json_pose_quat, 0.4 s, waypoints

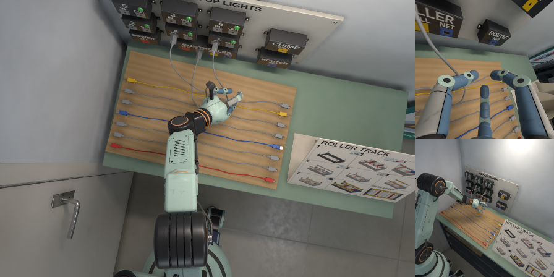R 582 -43 1023, 64 -55 -54, -58 -81 13, 26, tips 0 -22 147, 18 10 147, -18 10 146. Base. Camera 347 27 2015, 8 -1 -100, 17 -98 2
{"arm": {"position": [0.582, -0.043, 1.023], "rotation": [0.199, 0.845, -0.240, 0.435], "gripper": 0.026, "thumb": [0.000, -0.022, 0.147], "index": [0.018, 0.010, 0.147], "middle": [-0.018, 0.010, 0.146]}, "base": [0.000, 0.000, 0.000]}

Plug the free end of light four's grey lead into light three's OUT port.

{"arm": {"position": [0.603, -0.136, 0.977], "rotation": [0.306, 0.809, -0.393, 0.312], "thumb": [0.000, -0.021, 0.147], "index": [0.018, 0.010, 0.146], "middle": [-0.019, 0.011, 0.147]}}
